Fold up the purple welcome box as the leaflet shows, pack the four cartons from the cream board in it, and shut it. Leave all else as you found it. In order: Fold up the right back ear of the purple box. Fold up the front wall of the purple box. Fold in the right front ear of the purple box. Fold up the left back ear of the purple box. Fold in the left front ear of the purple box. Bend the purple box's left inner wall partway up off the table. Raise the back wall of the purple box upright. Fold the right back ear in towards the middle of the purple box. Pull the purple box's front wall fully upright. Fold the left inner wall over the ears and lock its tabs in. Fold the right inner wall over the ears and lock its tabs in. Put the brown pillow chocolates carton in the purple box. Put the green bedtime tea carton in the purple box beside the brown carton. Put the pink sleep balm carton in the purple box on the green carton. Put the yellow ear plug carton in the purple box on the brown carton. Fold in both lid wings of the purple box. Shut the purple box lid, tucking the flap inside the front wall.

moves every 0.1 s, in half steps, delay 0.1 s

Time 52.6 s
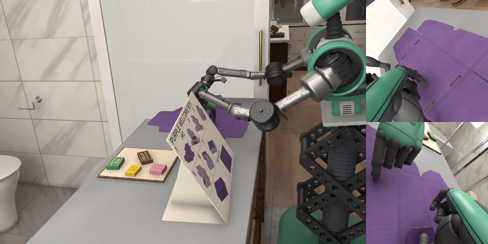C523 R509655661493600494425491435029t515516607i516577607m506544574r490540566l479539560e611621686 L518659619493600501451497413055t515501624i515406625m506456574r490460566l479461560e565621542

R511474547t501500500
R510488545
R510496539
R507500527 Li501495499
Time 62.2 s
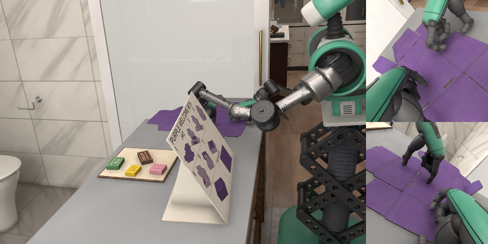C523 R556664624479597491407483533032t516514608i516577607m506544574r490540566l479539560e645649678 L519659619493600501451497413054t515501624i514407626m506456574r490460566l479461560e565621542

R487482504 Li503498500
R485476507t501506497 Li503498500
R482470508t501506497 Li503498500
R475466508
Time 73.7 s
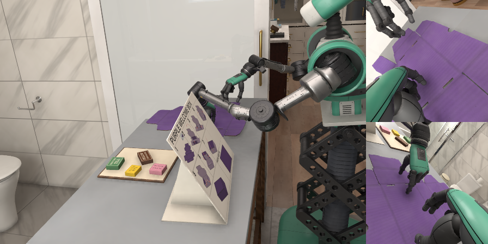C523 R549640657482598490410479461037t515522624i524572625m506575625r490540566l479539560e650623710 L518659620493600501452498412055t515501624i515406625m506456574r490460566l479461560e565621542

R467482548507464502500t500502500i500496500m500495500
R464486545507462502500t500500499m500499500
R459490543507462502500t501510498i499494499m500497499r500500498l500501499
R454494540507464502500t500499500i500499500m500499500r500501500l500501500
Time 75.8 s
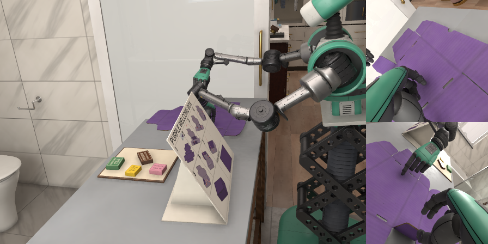C523 R516641679486598491466486407028t515525624i524569625m506569625r490540566l479539560e608607693 L518659620493600501452498412055t515501624i515406625m506456574r490460566l479461560e565621542

hold
R497510509t500505500i500497500m500495500
R497520516
R496528514i500497500m500495500
R497530505t500504500i500497500m500495500 L503526495
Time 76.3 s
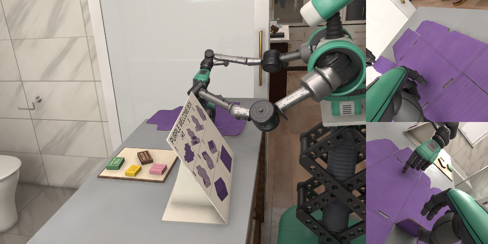C523 R516645682486598490466486407019t515530624i524566625m506563625r490540566l479539560e607607692 L518659620493600501452498412055t515501624i515406625m506456574r490460566l479461560e565621542

R498532501t500504500i500497500m500495500 L503514495
R498530501i500496500m500495500 L501500497
R498520501t500504500i500496500m500495500 L502488499
R500506500t500504500i500496500m500495500 L500478500i503505500
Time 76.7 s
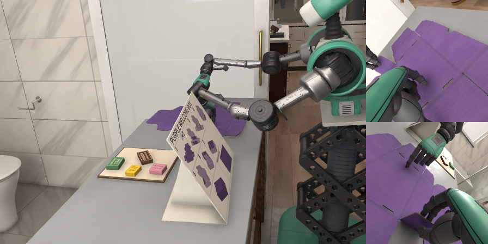C523 R515650682486599490466486407010t515535624i524561625m506557626r490540566l479539560e607609691 L518657620493600497452494413052t515501624i519411627m506456574r490460566l479461560e564621542

Rt500504500i500496500m500495500 L500478500i499499499
Rt500504500i500496500m500494499 Li497495499
Rt500504500i500496500 Li496495499
Rt500499500i500496500m500499499
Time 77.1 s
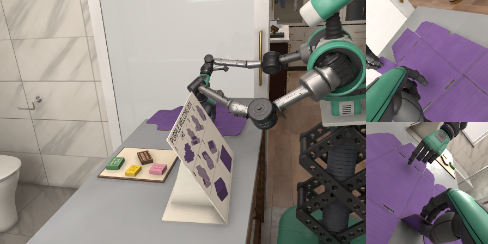C523 R516650682486599491466486407002t515537625i524556625m506553626r490540566l479539560e608609691 L518655619492600497452493413054t515501624i516407625m506456574r490460566l479461560e564619543

Rt500499500i500496501
Ri500496501 Li500499500
R502500499t500503500i500499500
R504498499t501514496i499495497m500494498r500500499l500500499
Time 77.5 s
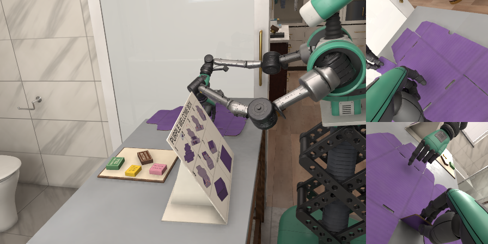C523 R516650682486599491466486407001t515537625i524553626m506553625r490540566l479539560e608609691 L518655619492600496451493413055t515501624i515406625m506456574r490460566l479461560e564619543

Rt503525490i497491495m499489495r500500497l500500497
Rt504530485i497487493m499485492
Rr500500497l501500497
Rt504528486i497486493m499484491r500500497l501500498
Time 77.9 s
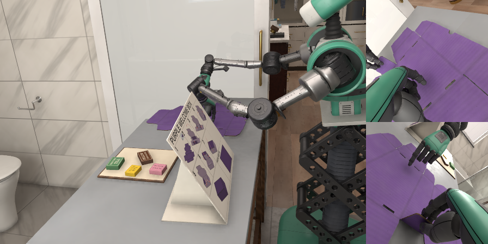C523 R516649682486599491466486407000t514540624i524552625m503552625r490540563l479539557e608609692 L518655619492600496451493413055t515501624i515406625m506456574r490460566l479461560e564619543

Ri496487494l501501498
Rt504529486r500500497l500500498 B496499500
B485497500
Rr500501497l500500498 B469494500
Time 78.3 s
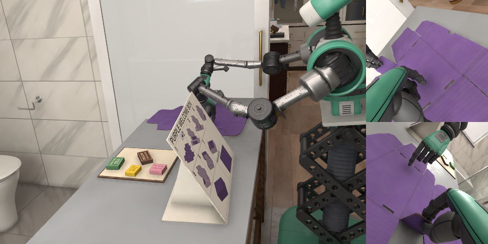C523 R517650681486599490466486407000t515540624i522552625m508552625r490540560l479540554e610609691 L519656619493600496451493413055t515501624i515406625m506456574r490460566l479461560e566619543

B455492499
B446490499
Rm497486492r500501498l500501498 B445490499
B451490499
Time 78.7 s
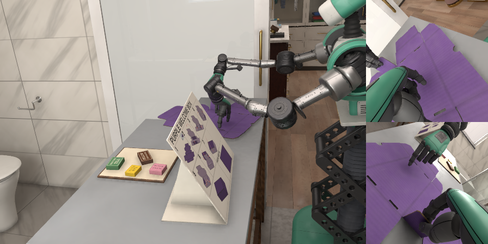C523 R540649679485598491466486407000t516540624i522554625m507550624r490541558l479540553e632609689 L542655617492600497451493413055t515501624i515406625m506456574r490460566l479461560e587619540

B463493499
Rt501529486i498484493m498488493r499501499l500501499 B479496500
hold
hold
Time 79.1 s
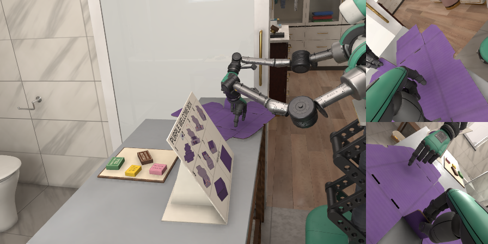C523 R552649677485598491466486407000t516540624i520554625m506550624r490542556l478542551e643609687 L553654615491600497451493413055t515501624i515406625m506456574r490460566l479461560e598619539

hold
hold
hold
hold
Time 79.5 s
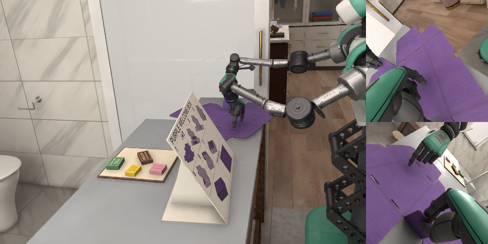C523 R550649678486599491466486407000t516540624i519554625m506550624r490542556l478542551e642609687 L552655615492600496451493413055t515501624i515406625m506456574r490460566l479461560e597619539

Rt500528486m499487492r500501500
L498502501
hold
hold
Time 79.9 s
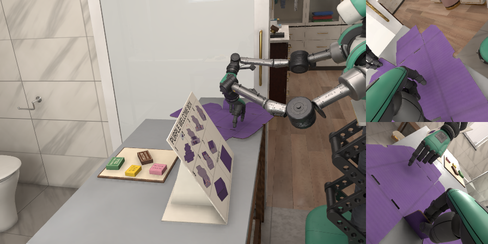C523 R550650678486599491466486407000t515540624i519554625m505550624r490543556l478542551e642609687 L552655616492600496451493413055t515501624i515406625m506456574r490460566l479461560e597619539

L492484496500490500500
L481472494500480500500
L472476490500470500500
L467492488501466502500
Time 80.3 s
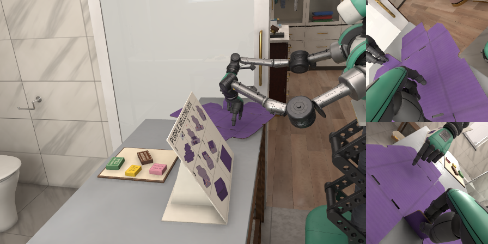C523 R550649678486599491466486407000t515540624i519554625m504550624r490543556l478542551e642609687 L548651614493600495463493407055t515501624i515406625m506456574r490460566l479461560e597618538

Rt499528486 L467500488501464502500
L467500488498462501500
L467498488498462501500
L465498488501464502500
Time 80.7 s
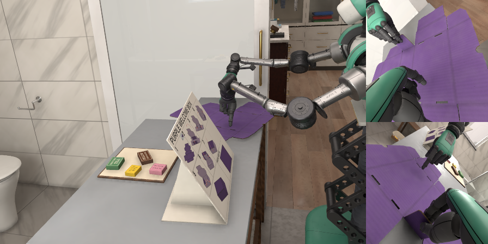C523 R550649678486599491466486407000t514540624i519554625m504550624r490543556l478542551e642609687 L541651612494600493489492401055t515501624i515406625m506456574r490460566l479461560e597618535

L465498488501464502500
L466500486501462502500
L466500486499462503500
L467500488498464501500
